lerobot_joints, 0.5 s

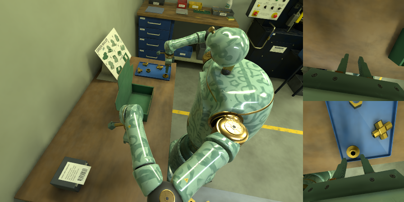R joints 75 99 -80 120 112 -90 44, 335 -479 875, -1 -1 -100, 8 -100 1, 41. L joints 98 54 -85 119 127 -113 99, 441 231 946, 0 -1 -100, -4 -100 1, 30. Torso joints 268. Base. Camera 345 560 1609, 6 -67 -74, -98 -16 7
{"right_j1.pos": 74.8, "right_j2.pos": 99.1, "right_j3.pos": -79.8, "right_j4.pos": 120.2, "right_j5.pos": 112.1, "right_j6.pos": -90.1, "right_j7.pos": 44.4, "right_grip.pos": 38, "left_j1.pos": 97.9, "left_j2.pos": 54.4, "left_j3.pos": -85.4, "left_j4.pos": 118.7, "left_j5.pos": 127.4, "left_j6.pos": -113.1, "left_j7.pos": 99.1, "left_grip.pos": 27, "t1.pos": 268.3, "forward.pos": 0.0, "left.pos": 0.0, "turn_left.pos": 0.0}

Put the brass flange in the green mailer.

{"right_j1.pos": 70.7, "right_j2.pos": 95.9, "right_j3.pos": -84.1, "right_j4.pos": 117.5, "right_j5.pos": 104.3, "right_j6.pos": -81.0, "right_j7.pos": 47.1, "right_grip.pos": 37, "left_j1.pos": 97.9, "left_j2.pos": 54.5, "left_j3.pos": -85.4, "left_j4.pos": 118.7, "left_j5.pos": 127.4, "left_j6.pos": -113.1, "left_j7.pos": 99.1, "left_grip.pos": 27, "t1.pos": 268.2, "forward.pos": 0.1, "left.pos": 0.0, "turn_left.pos": 0.0}
